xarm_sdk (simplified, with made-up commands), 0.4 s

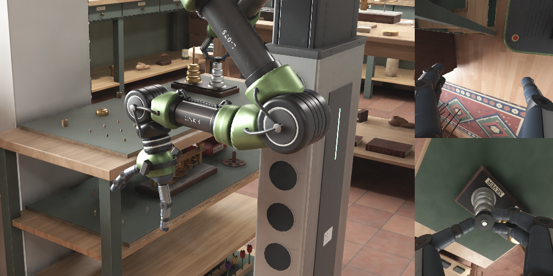R 552 -677 128, 1 1 -100, 72 70 1, 22, tips 0 -20 128, 12 19 130, -12 17 130. L 176 215 -8, 39 -2 -92, -92 5 -39, 126, tips 0 75 145, 12 -74 147, -12 -74 147. Base. Camera -634 1198 565, 52 -80 -31, -83 -55 3
right.set_servo_cartesian([551.8, -677.0, 128.4, 179.2, 0.2, 134.3])
right.set_gripper_position(146)
right.move_thumb(0.0, -20.4, 128.1)
right.move_index(11.5, 19.3, 130.2)
right.move_middle(-11.5, 17.4, 129.9)
left.set_servo_cartesian([175.8, 215.3, -8.2, -157.3, 0.1, -92.8])
left.set_gripper_position(850)
left.move_thumb(0.0, 75.2, 145.4)
left.move_index(11.5, -74.1, 146.5)
left.move_middle(-11.5, -74.1, 146.5)
base.move(0.0, 0.0, 0.0)

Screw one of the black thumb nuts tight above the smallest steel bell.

right.set_servo_cartesian([550.7, -676.4, 129.1, 179.8, 0.1, 198.4])
right.set_gripper_position(140)
right.move_thumb(0.0, -20.0, 127.2)
right.move_index(11.5, 18.6, 129.8)
right.move_middle(-11.5, 17.9, 129.8)
left.set_servo_cartesian([175.8, 215.3, -8.1, -157.3, 0.1, -92.9])
base.move(0.1, -0.1, 0.0)
